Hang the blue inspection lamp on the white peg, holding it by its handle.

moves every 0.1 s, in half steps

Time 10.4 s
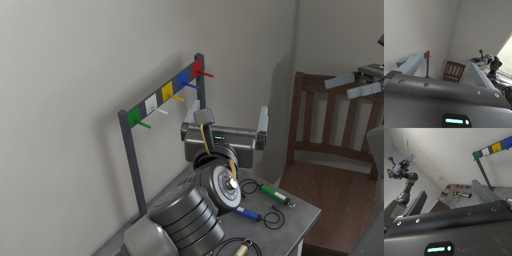C541 R572680482403507476482542589110e663731480 L506640421521507598598502479110e441659332

hold
R495512503501500496500
R485532507502502491500
R474560514503504483500
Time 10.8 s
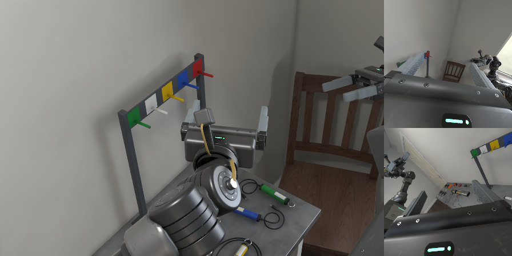C541 R570685483403511477484542589110e664731480 L506640421521507598598501479110e441659332

R465586520503506477500
R462600524504506472500
R462606524504508472500
R462606522504510472500
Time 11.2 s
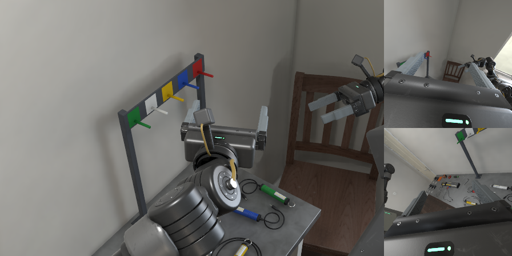C541 R562706488406530482496542591110e665729480 L506640421521507598598501479110e441659332

R463608520504510472500
R465606520506510472500
R467606519506510472460
R467606519505510474460
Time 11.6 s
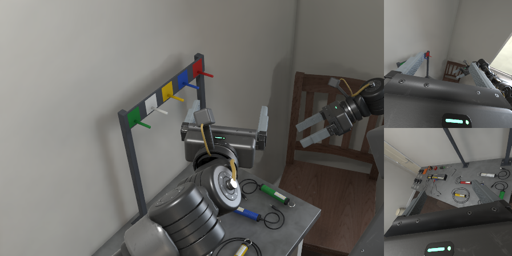C541 R555728492413548490510538592110e664727482 L506640421521507598598501479110e441659332

R467606519505510474460
R469608519507510474500
R469608519507512474500
R471606518507512474500e446528518
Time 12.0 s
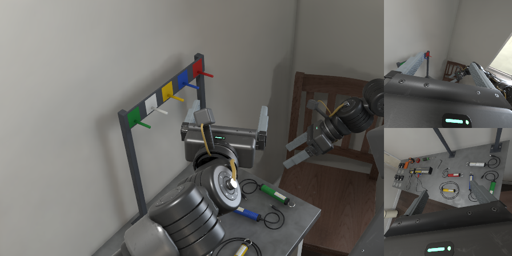C541 R548751495423564498523531592094e658728486 L506640421520507598598501479110e441659332

R471604516507510474460e440534515
R471606516506510472463e442524516
R473608516506512472500e437528513
R472606514506512472500e435528512
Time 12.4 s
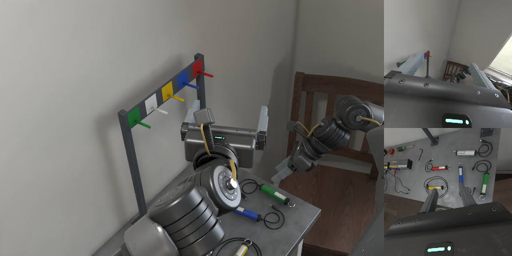C541 R542774499437578506535522591050e646734489 L506640421521507598598501479110e441659332

R474606514506510472500e430528509
R475604516506510472500
R474604514506512470500e420532501
R476596511506510472500e423522502
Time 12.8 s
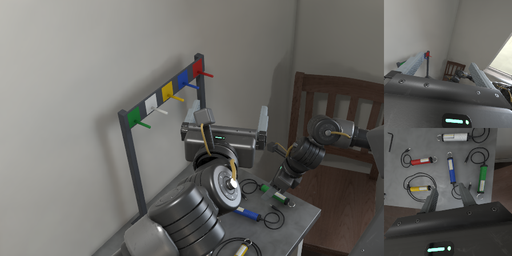C541 R537796502455588513545510589050e631741489 L506640421521507598598501479110e441659332

R480584512507508474500
R486566509506508478500
R491544506503506485500
R497522503502502491500
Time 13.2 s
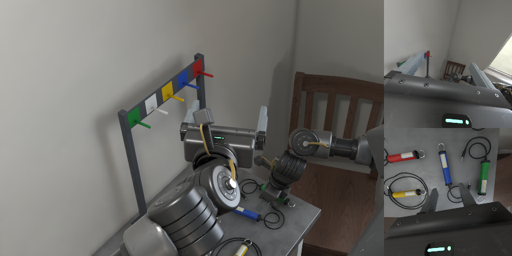C541 R534808504468593517549501587050e618745489 L506640421521507598598501479110e441659332

R498508500
hold
hold
R500502500
R496514501
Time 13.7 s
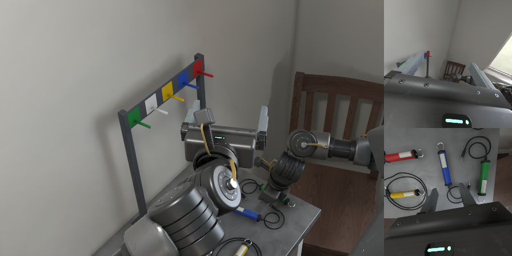C541 R534809504469593518549500587050e617745488 L506640421521507598598501479110e441659332

R490530502
R483552506
R479566508
R479566508
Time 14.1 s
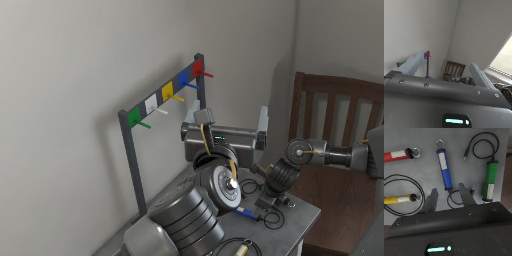C541 R531819505469594517549500587050e614749486 L506640421521507598598501479110e441659332

R482556510
R488538509
R493526506
R496512501
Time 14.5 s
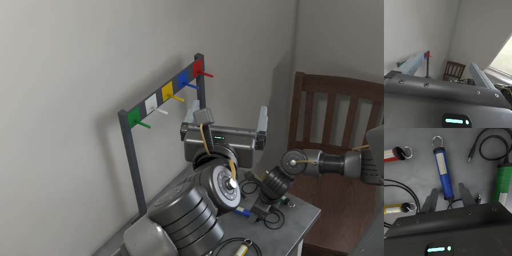C541 R528828507469594518549500587050e611751483 L506640421521507598598501479110e441659332

hold
R500500500
R500500500500500500460
R500500500500500500460
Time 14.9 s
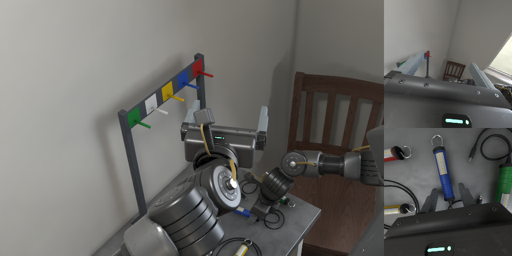C541 R528829506469593518549500587043e611751483 L506640421521507598598501479110e441659332

R500500500500500500460
R500500500500500500464
hold
hold
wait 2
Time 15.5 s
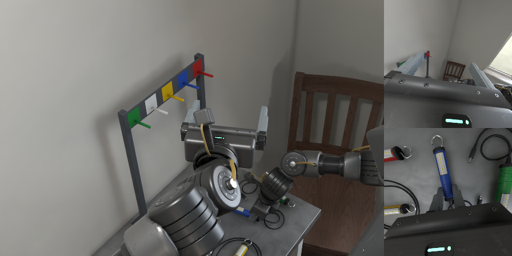C541 R528829507469593518549500587022e611751483 L506640421521507598598501479110e441659332

R500482500503500505500
R498462500506500511500
R497434503512502518500
R493412504516502525500
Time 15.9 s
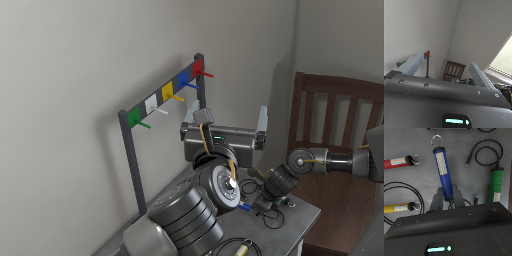C541 R527819507461589524550499587022e616750484 L506640421521507598598501479110e441659332

R489396504518502529500e563486507
R484390503519500531500e558486504
R478390503519500533500
R474390503519502533500
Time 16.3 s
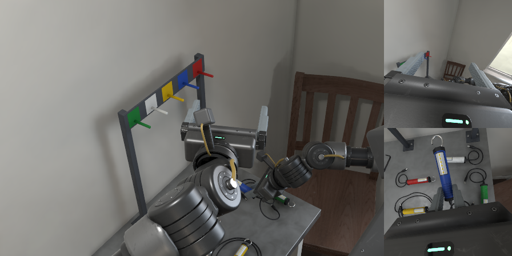C541 R523796507443574535551498586022e628747485 L506639421521507598598501479110e441659332

R470394502519502533500
R464394502520502535500
R457396501522500534500
R455398499521500532500
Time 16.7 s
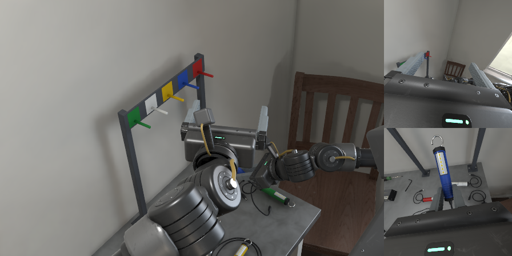C541 R516774508428553545552498586022e633746485 L507640421521507598598501479110e441659332

R449404499519502533500
R445408500520502535500
R438412499522502534500
R434418498522504534500
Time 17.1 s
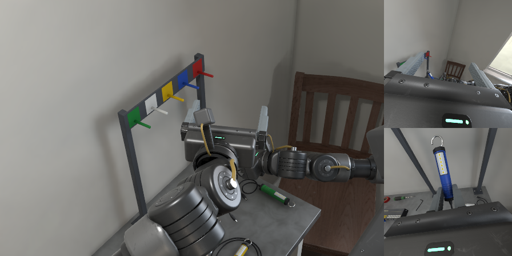C541 R504756507419528551553499585022e627752481 L506640421521507598598501479110e441659332

R428428499521504532500
R424436500521504532500
R422448498521504532500
R422458498519504533500
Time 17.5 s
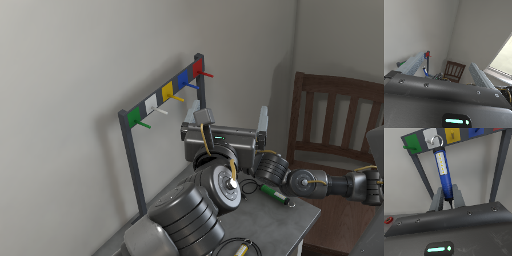C541 R488743507417502556556499583022e610761473 L506640421521507598598501479110e441659332

R430472499516504529500
R438482499516504525500
R449494499512504520500
R459498501510504516500
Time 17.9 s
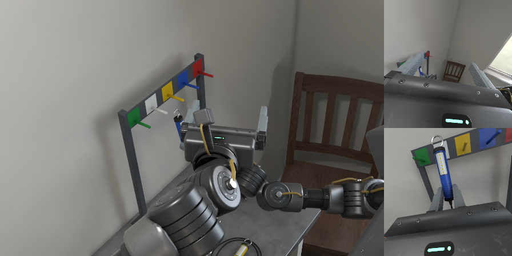C541 R476740507420482557558501581022e595764466 L506640421521507598598501479110e441659332

R471502500506502511500
R482502502506502507500
hold
hold
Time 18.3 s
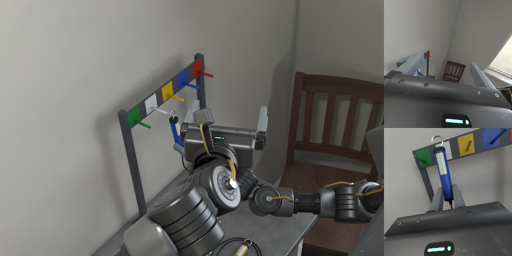C541 R473740508422477558559501581022e589765463 L506640421521507598598501479110e441659332

hold
hold
R500500498
hold
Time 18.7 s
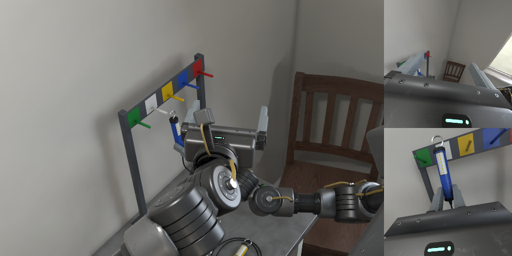C541 R473740507422477557559501581022e589765463 L506640421521507598598501479110e441659332

hold
R493502506500500502500
R484504514503500503500
R474504522506502507500
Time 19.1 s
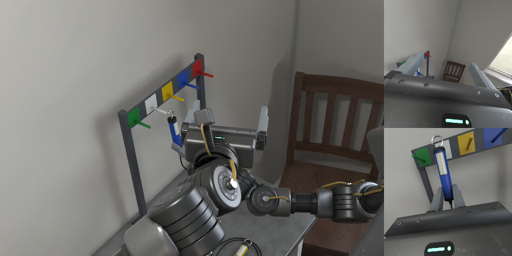C541 R471741509422474557559501581022e587764463 L507640421521507598598501479110e441659332

R467504527508502509500
R462504531508502509500
R464504530506502509500
R467504526506502507500
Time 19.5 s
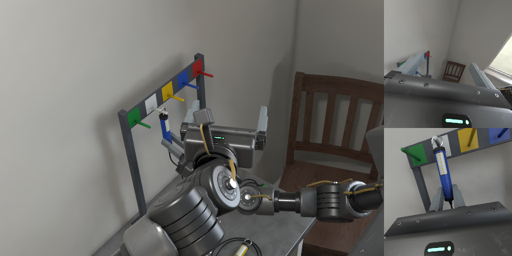C541 R463742516425466557560501580022e577761462 L506640421521507598598501479110e441659332

R474506522505502505500
R484508514
R495510505
R500506502
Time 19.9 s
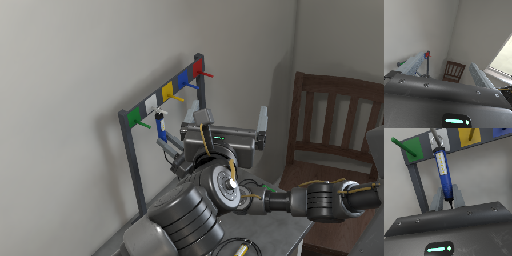C541 R460744518426464557561500579022e571759461 L506640421521507598598501479110e441659332

hold
hold
hold
R500500500500500500520
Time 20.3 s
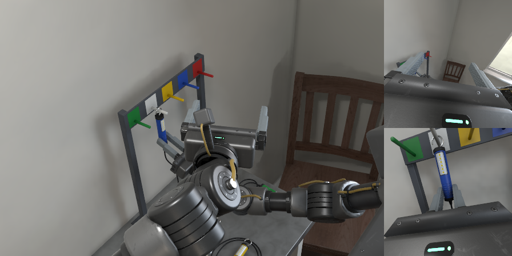C541 R460744518426464557561500579022e571759460 L506640421521507598598501479110e441659332

hold
hold
hold
R500500500500500500538
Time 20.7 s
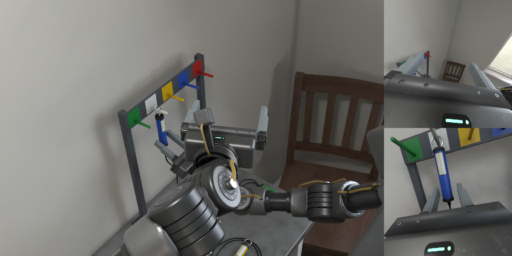C541 R460744518426464557561500579049e571759460 L506640421521507598598501479110e441659332

R505502495498500498500
R514506487497500497500
R531512475494500493500
R549514463492500490500
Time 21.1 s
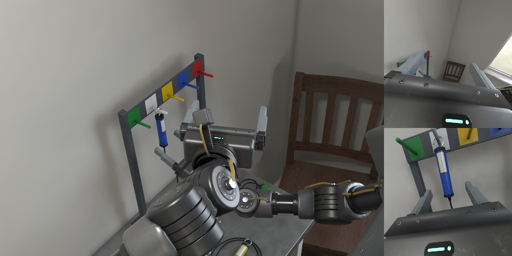C541 R464746514425469558561500579080e576761461 L506640421521507598598501479110e441659332

R560512455491500488500
R563506452491500488500
R552502458492500491500
R536498470e538518486
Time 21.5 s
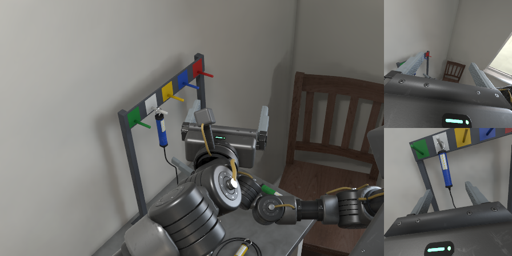C541 R476747505423479560561501579080e591767461 L507639421521507598598502479110e441659332

R519498484e518512488
R507498492
hold
hold
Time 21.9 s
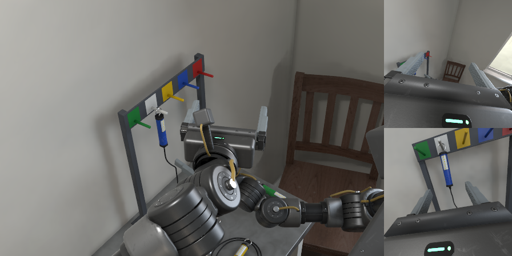C541 R478747504423478560561501579080e593768459 L506640421521507598598501479110e441659332

hold
hold
hold
hold
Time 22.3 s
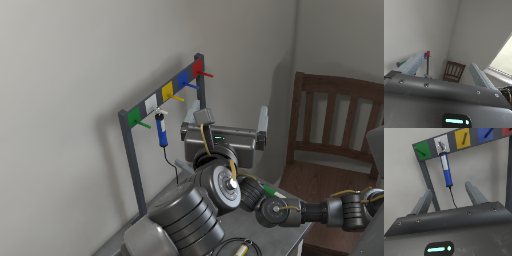C541 R478747504423478560561501579080e593768459 L506640421521507598598501479110e441659332

hold
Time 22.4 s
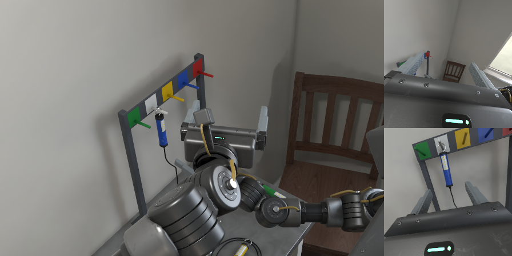C541 R478747504423478560561501579080e593768459 L506640421521507598598501479110e441659332

hold
hold
R500500500
done
